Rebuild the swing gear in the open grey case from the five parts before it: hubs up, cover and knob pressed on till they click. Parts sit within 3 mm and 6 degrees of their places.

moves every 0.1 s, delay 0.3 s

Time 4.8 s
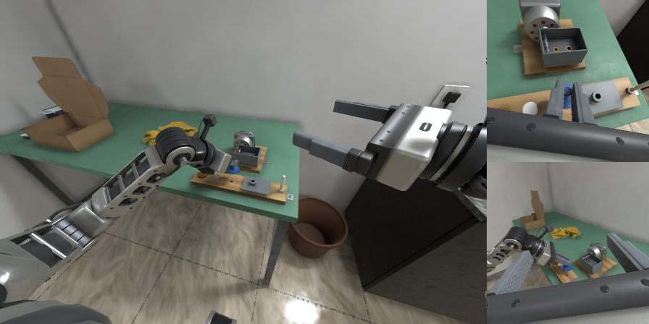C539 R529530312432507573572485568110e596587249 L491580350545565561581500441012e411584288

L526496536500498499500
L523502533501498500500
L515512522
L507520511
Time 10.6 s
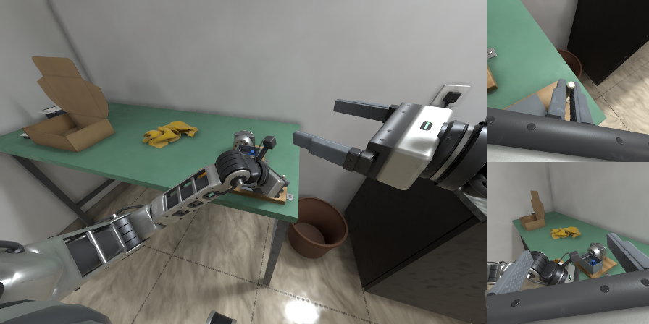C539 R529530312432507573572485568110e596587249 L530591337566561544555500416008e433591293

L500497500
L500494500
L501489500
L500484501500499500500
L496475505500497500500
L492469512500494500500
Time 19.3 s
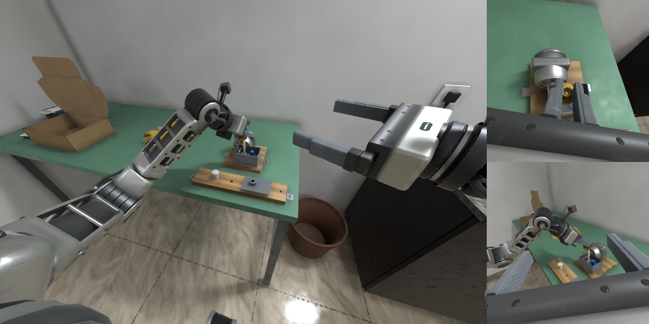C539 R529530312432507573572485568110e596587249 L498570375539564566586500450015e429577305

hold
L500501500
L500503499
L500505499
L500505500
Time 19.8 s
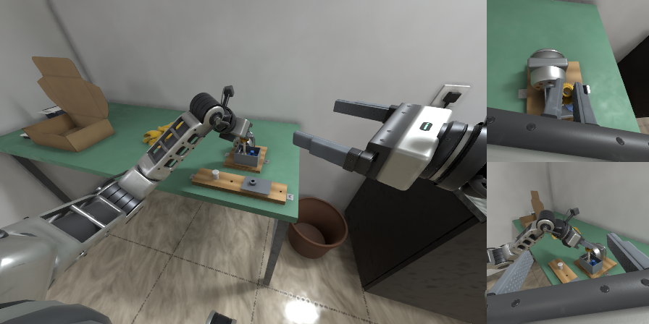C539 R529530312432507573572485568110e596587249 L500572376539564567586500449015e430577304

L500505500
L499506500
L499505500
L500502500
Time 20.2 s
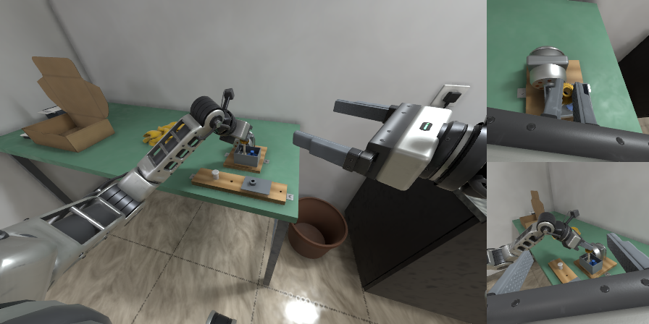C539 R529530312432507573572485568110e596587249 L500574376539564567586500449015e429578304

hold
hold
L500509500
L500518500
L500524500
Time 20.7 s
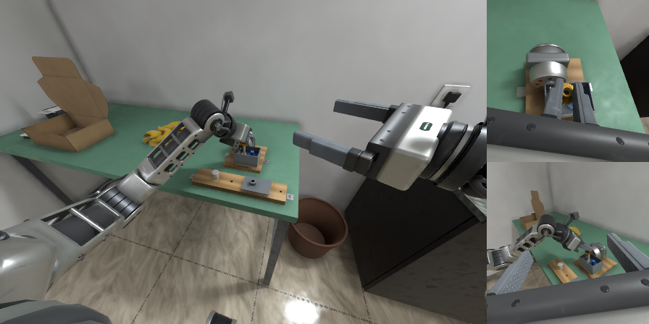C539 R529530312432507573572485568110e596587249 L499576376539564567586500449015e429579303

L500523500
L500517500
L500510500
L500505499
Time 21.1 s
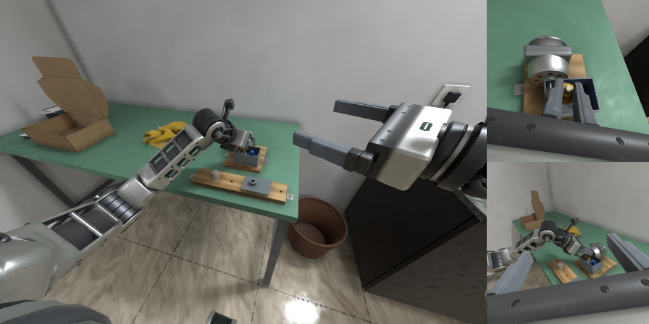C539 R529530312432507573572485568110e596587249 L500582376539564567586500449015e428581301

hold
hold
L500500500500500500510
L500500500500500500504
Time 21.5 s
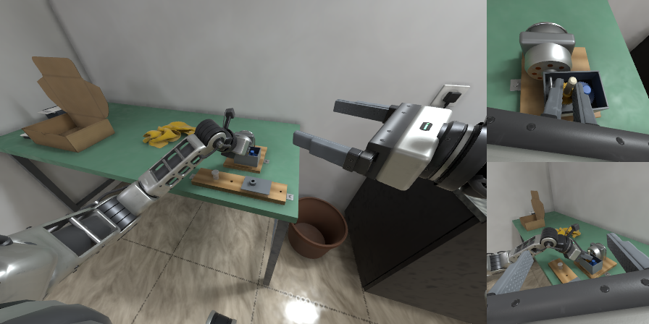C539 R529530312432507573572485568110e596587249 L500587376539564567586500449015e427583299

hold
hold
hold
hold
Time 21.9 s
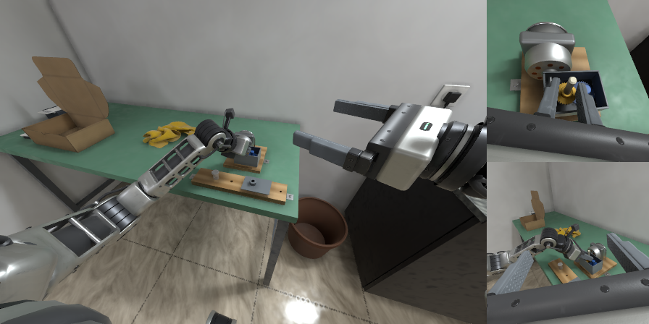C539 R529530312432507573572485568110e596587249 L500587376539563567586500449019e427583298

L500490500500501500500
L500481497500503500500
L499480488500505500500
L500486476500506499520
L501494464501506499500e488507489
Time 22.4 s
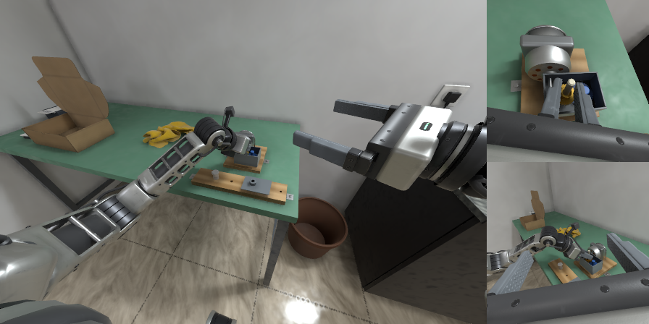C539 R529530312432507573572485568110e596587249 L500584376540563566586500448019e427583299

L502500455501507499500e486511483
L502503451501507500500
L502504451500507500500
L503509453500508499500
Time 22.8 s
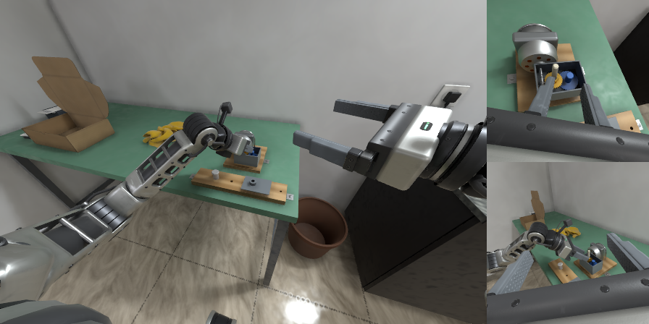C539 R529530312432507573572485568110e596587249 L500580363546562563581500441039e423582298

L503514458500509499500
L503519473500507500500
L503520489500505500500
L501514497
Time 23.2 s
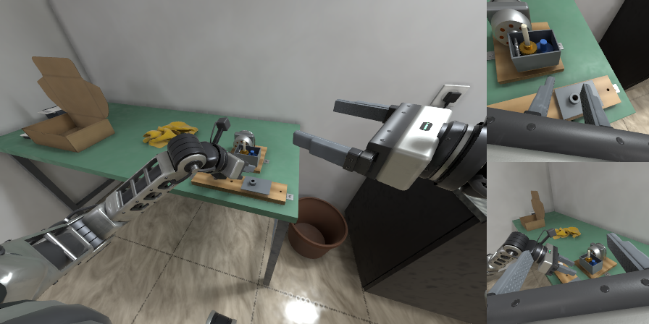C539 R529530312432507573572485568110e596587249 L501582342554561558574500432039e416586289

hold
hold
hold
L504504504
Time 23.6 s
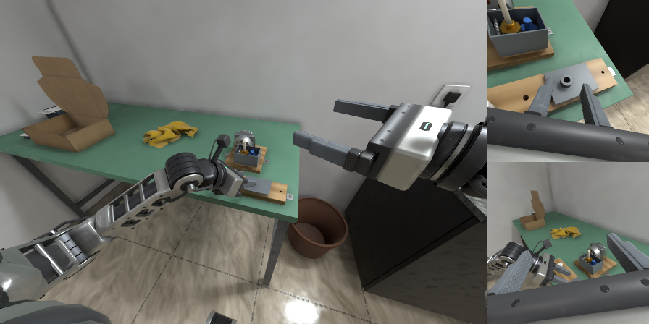C539 R529530312432507573572485568110e596587249 L502589337557561555569500428039e412588283

L508509507
L510511509
L509511509501500500500
L508510507
L506508505
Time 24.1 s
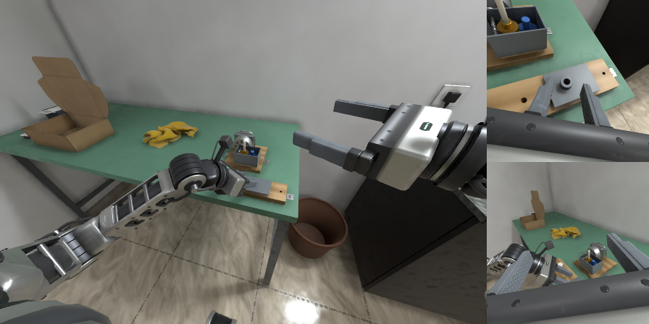C539 R529530312432507573572485568110e596587249 L504591339557561555569500428039e413589283

L503505503
hold
hold
L500499499500500500461
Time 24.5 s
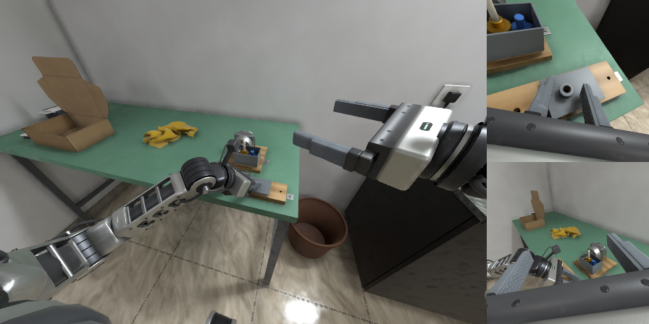C539 R529530312432507573572485568110e596587249 L507595342557561555569500428039e417591283

hold
L500500500
hold
hold
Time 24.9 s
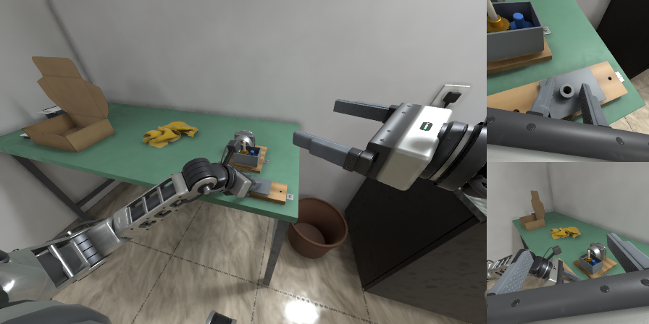C539 R529530312432507573572485568110e596587249 L508595342557561555569500428021e417591283

hold
L500487501
L499472504
L497462513
L495459524
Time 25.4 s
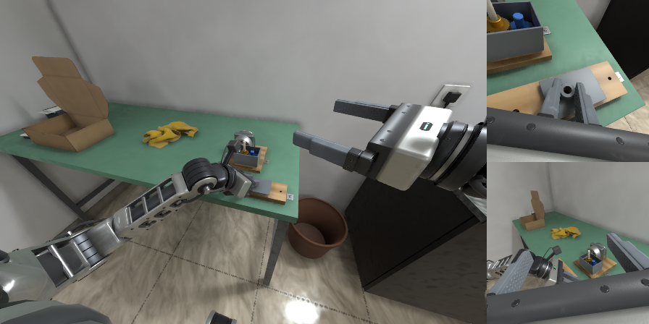C539 R529530312432507573572485568110e596587249 L507595342557561555569500428020e417591283

L493460534
L492465539
L492475539
L493485537
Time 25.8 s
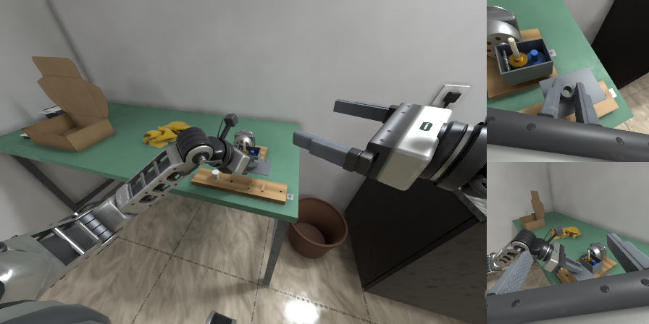C539 R529530312432507573572485568110e596587249 L506578350557561555569500428020e419586292

L493494534
L493500531
L495506523
L497509514
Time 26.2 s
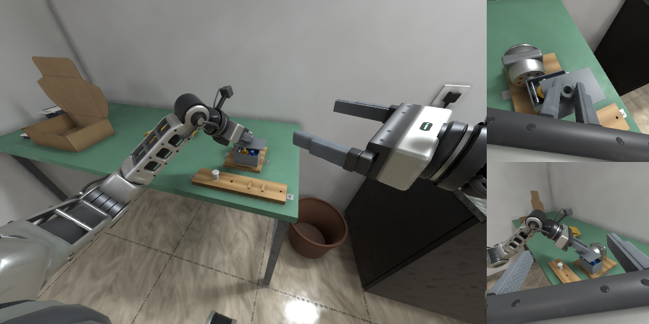C539 R529530312432507573572485568110e596587249 L502569367557561555569500428020e422577301

L499507506
hold
L500501500
hold
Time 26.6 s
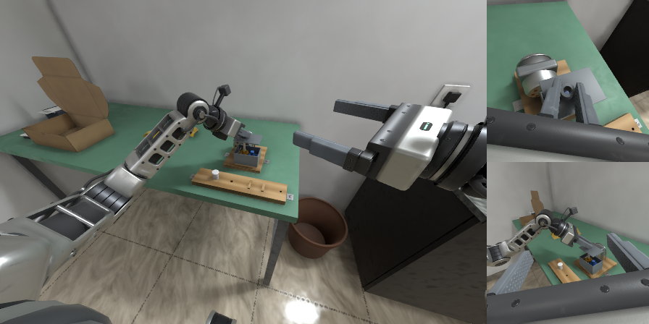C539 R529530312432507573572485568110e596587249 L500572375557561555569500428020e423576303

hold
L500502500
L500504500500499500500
L500505500
L500505500
L500505500
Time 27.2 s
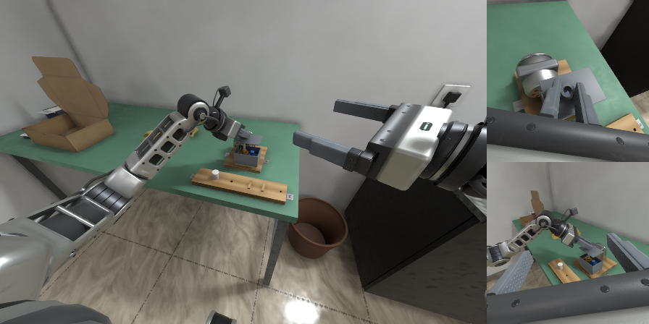C539 R529530312432507573572485568110e596587249 L500572375557561555569500428020e423576303

L500505500
L500504500
L500504500
L500503500
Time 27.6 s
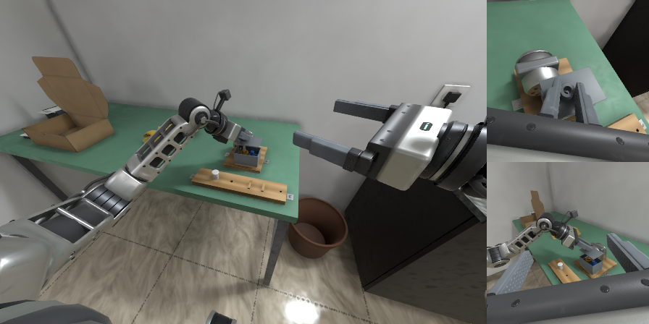C539 R529530312432507573572485568110e596587249 L500574375557561556570500429020e423577302

hold
hold
L500509500
L500518500
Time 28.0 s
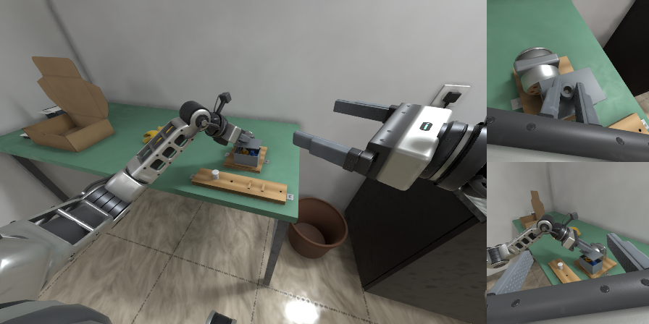C539 R529530312432507573572485568110e596587249 L500576375557561556570500429020e423578301

L500519500
L500515501499500500500
L500513501499500501500
L500512500499500502500
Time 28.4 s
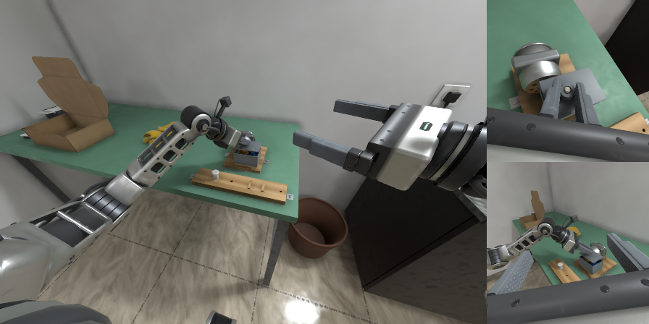C539 R529530312432507573572485568110e596587249 L500580375557561556570500429020e423579300

L500516500497500502500
L500520500497500503500
L500521500
hold
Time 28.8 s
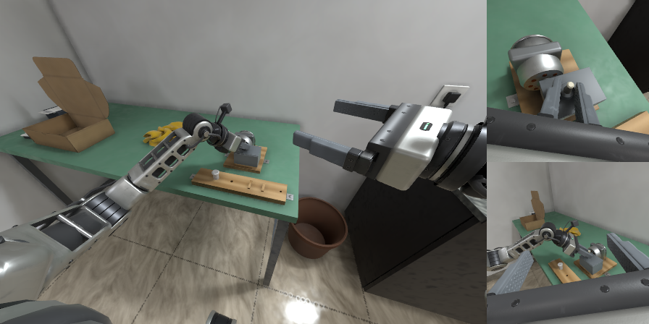C539 R529530312432507573572485568110e596587250 L500584376557561556570500429020e422580299

hold
L500514500
L500508500497501502500
L500502500498501500500
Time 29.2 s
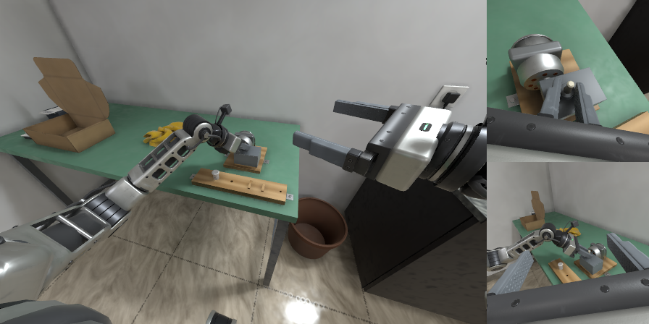C539 R529530312432507573572485568110e596588250 L500584376556560556570501429020e422581299

L500496500500501500500
L500495500
hold
hold
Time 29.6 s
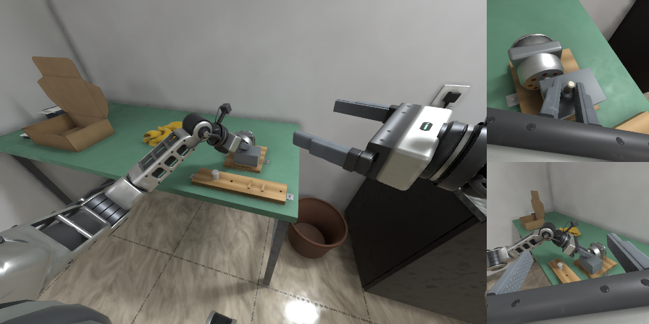C539 R529530312432507573572485568110e596587249 L500584376556561556570500429020e422580299

L500497500
L500499500501500499510
hold
L500501499
L500503499499501500500
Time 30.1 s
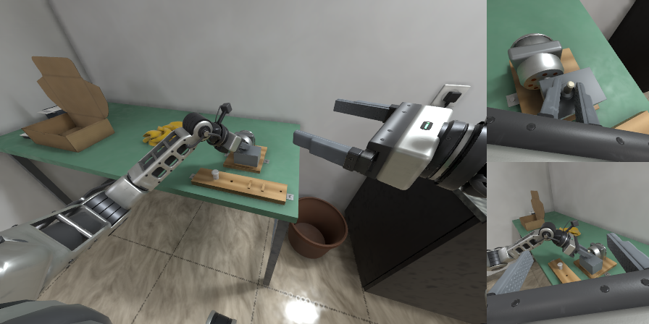C539 R529529312432507573572485568110e596587249 L500584375556561555570500429020e422580299

hold
hold
L494495495500499500500
L488490488500498500500
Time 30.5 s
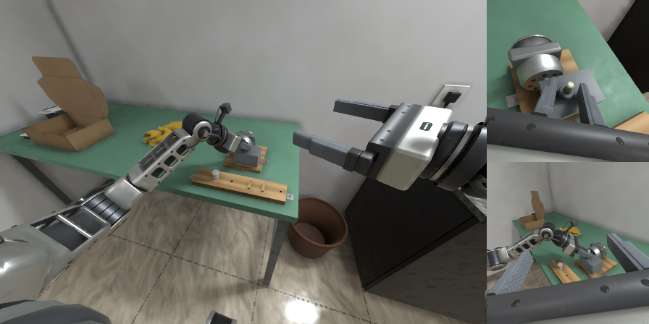C539 R529530312432507573572485568110e596587249 L500584376557561555570500428030e422580299

L481489481500497500500e483502489
L476492476500497500513
L472497472500496500500
L469501469500496500500
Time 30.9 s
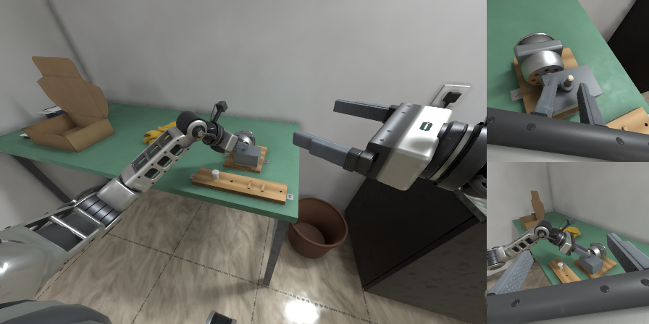C539 R529530312432507573572485568110e596587249 L496581372556560557571500430030e419580298

L469502467500496500500
L469503466500496500500
L470508468500495499500
L473514472500495499500
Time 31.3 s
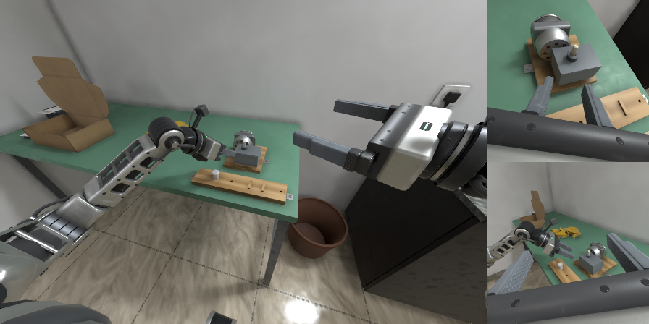C539 R529530312432507573572485568110e596587249 L484579359553560560575500434043e407580288

L483518483500496500500
L494519493
L499513499500499500500
hold
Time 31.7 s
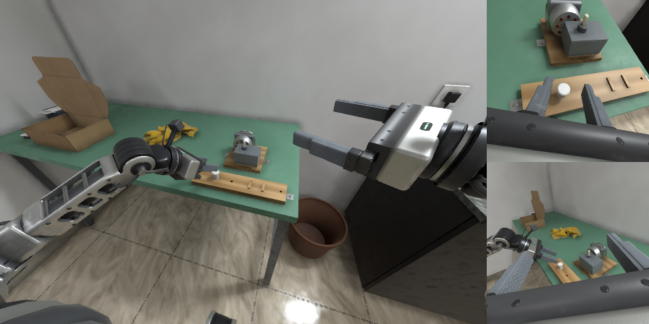C539 R529530312432507573572485568110e596587249 L473584346549559564580500440043e393577272

hold
hold
L504504505
L507509509
L508511511
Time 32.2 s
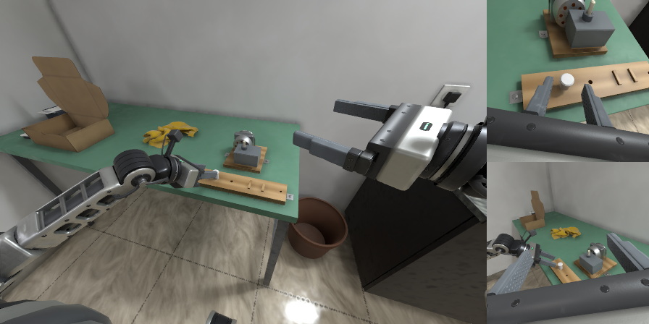C539 R529530312432507573572485568110e596587249 L472588345548559565581500441043e392579267

L508511510
L507510508
L505509506
L503505504
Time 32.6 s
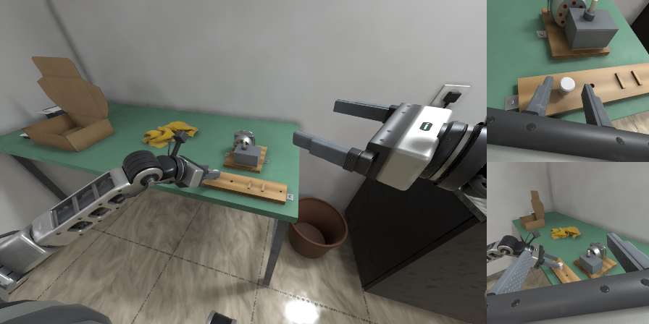C539 R529530312432507573572485568110e596587249 L474591348548560564580500441043e395581269

hold
hold
L500500499500500500460
L500500499500500500460
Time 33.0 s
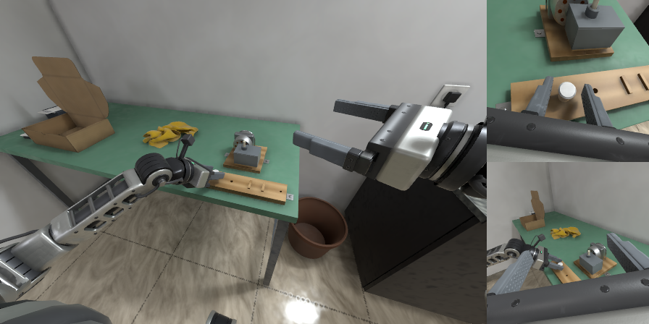C539 R529530312432507573572485568110e596587249 L476595351548560565581500441043e398584271

L500500500500500500475
hold
hold
hold
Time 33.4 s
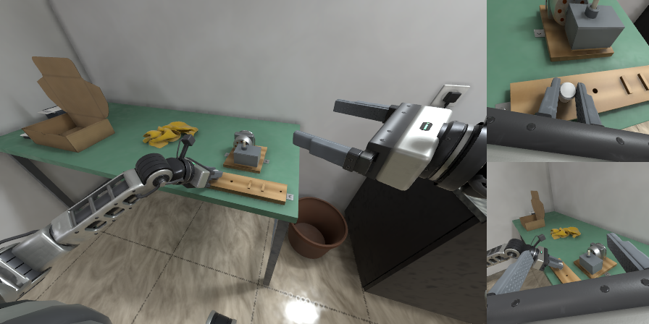C539 R529530312432507573572485568110e596587249 L477595351548560565581500441023e398584271

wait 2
L500487501
L502474503
L509464510
L518461518
L525464524
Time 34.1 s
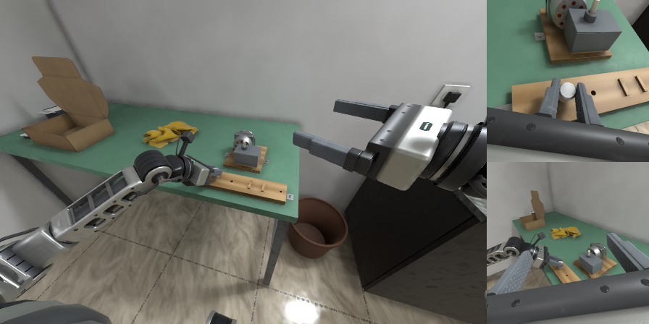C539 R529530312432507573572485568110e596587249 L477591351548559565581500441023e398583272

L529469528
L529474529
L528478528
L525488526
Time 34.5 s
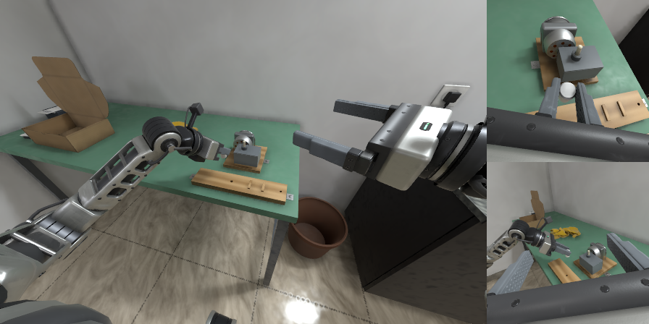C539 R529530312432507573572485568110e596587249 L485575360548560564581500441023e407581287

L522498522
L516506516
L510509510
L504507504
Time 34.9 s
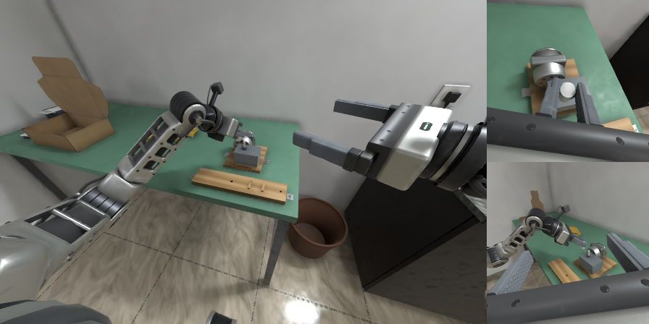C539 R529530312432507573572485568110e596587249 L496568372548560564580500441023e421577301

L501503501
hold
hold
L500501500
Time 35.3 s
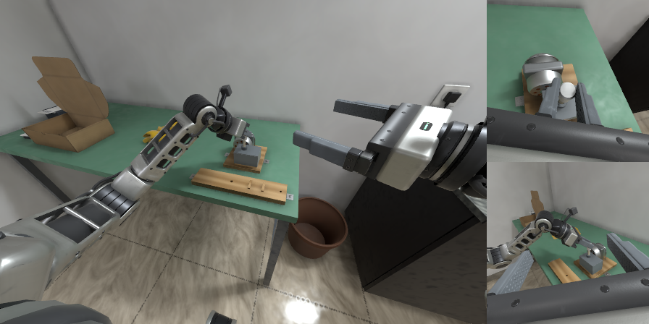C539 R529530312432507573572485568110e596587249 L500571376548560565580500441023e426577303

L499503500
L499505500
L500505501
L500505500
L500505500
L500504500
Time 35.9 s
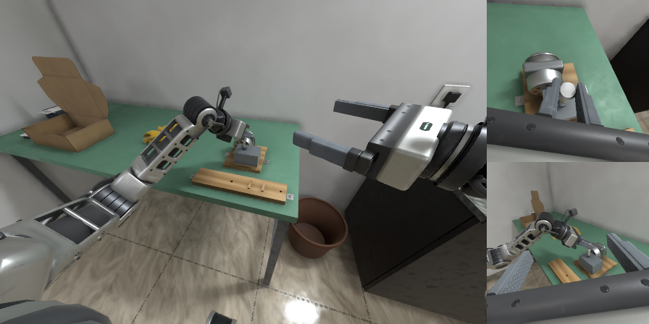C539 R529530312432507573572485568110e596587249 L500572376548560565581500441023e426578302

hold
hold
hold
L500503500
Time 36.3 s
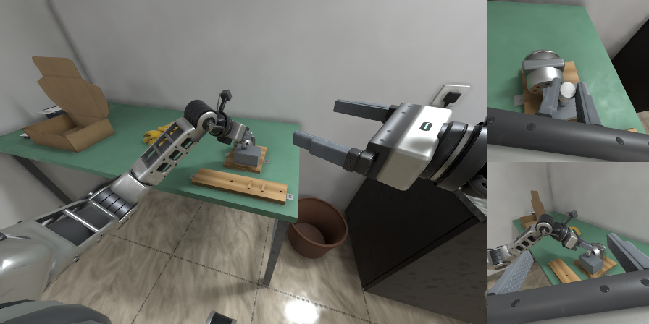C539 R529530312432507573572485568110e596587249 L500574376548559565581500441023e426579302

L500507500499500501500
L500509500
L500511500498500502500
L500515500
L500517500497500502500
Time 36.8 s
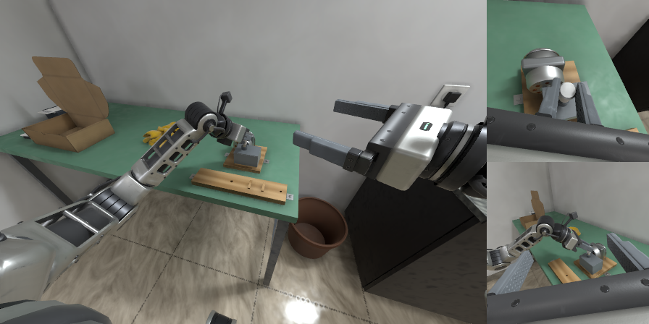C539 R529530312432507573572485568110e596587249 L500575376548560565581500441023e426579302

L500517500
hold
hold
L499512500497500502500
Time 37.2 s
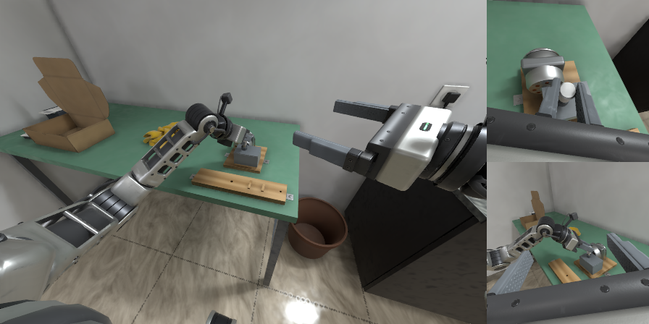C539 R529530312432507573572485568110e596587250 L500575376548559565580500441023e426580302

L499506500498500501500
L500501500
L500496500499500500500
L500495500500500500500
hold
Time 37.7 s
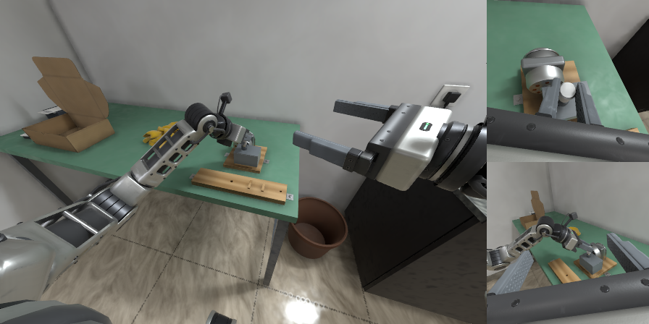C539 R529530312432507573572485568110e596587249 L500575376548559565580500441023e425579301

hold
L500499500
L500501500501500500522
hold
hold
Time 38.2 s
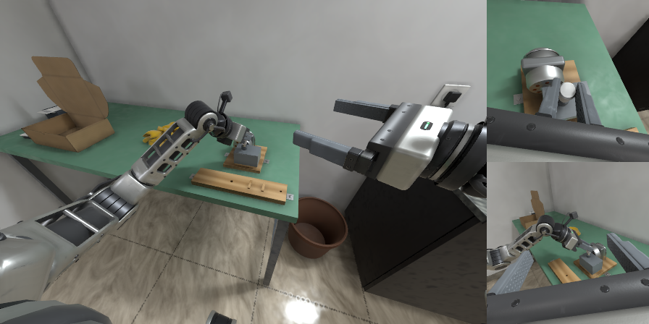C539 R529530312432507573572485568110e596587249 L500575376548560564580500441023e426579302

hold
hold
hold
L494494493
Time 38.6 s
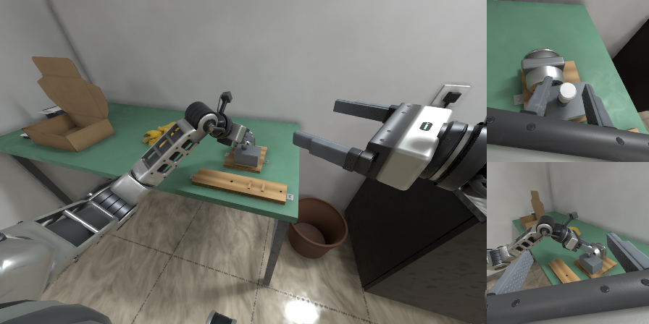C539 R529530312432507573572485568110e596587249 L500575376548560565580500441045e426579302

L487486484
L481478476
L477474471500500500525e481496494
L475473467
L476474468
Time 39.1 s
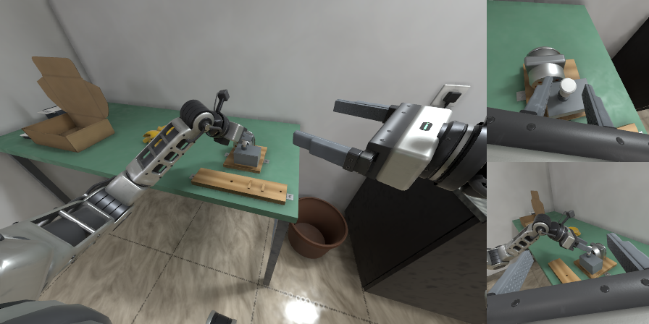C539 R529530312432507573572485568110e596587249 L497572373548560565580500441045e423578301

L480479474
L486485481
L493492490
hold
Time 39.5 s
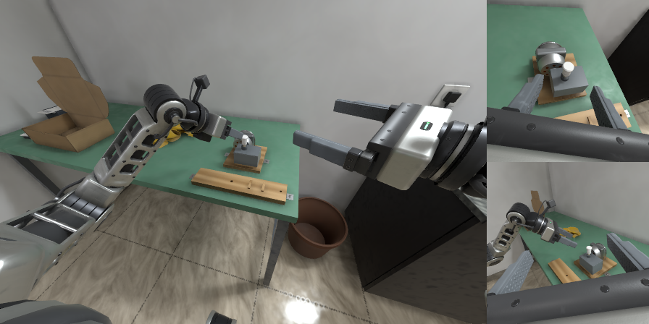C539 R529530312432507573572485568110e596587249 L487560359548559565581500441070e414576298

hold
hold
L500500500
hold
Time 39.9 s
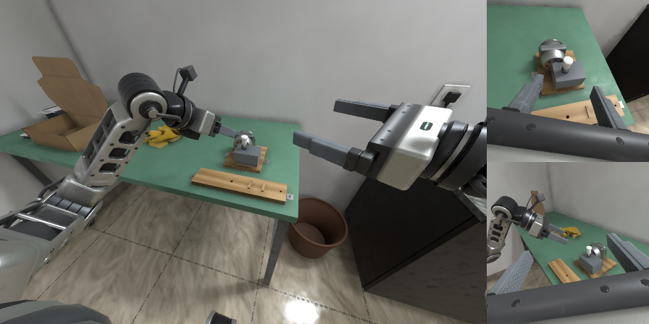C539 R529530312432507573572485568110e596587249 L484556354548559565581500441070e410574297

hold
hold
hold
hold
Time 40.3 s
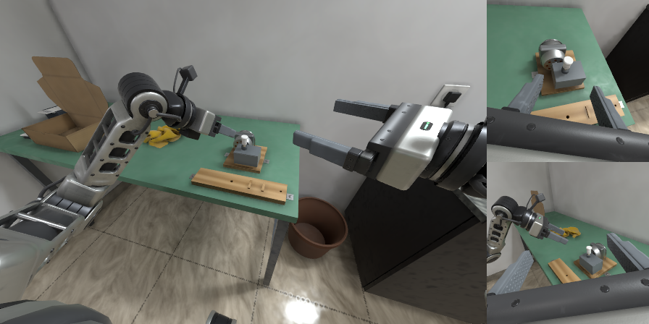C539 R529530312432507573572485568110e596587249 L484556354548560565580500441070e410574297

hold
hold
hold
hold
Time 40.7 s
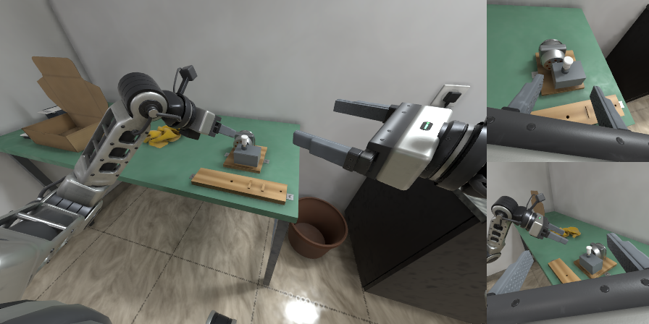C539 R529530312432507573572485568110e596587249 L484556354548560565580500441070e410574297

done
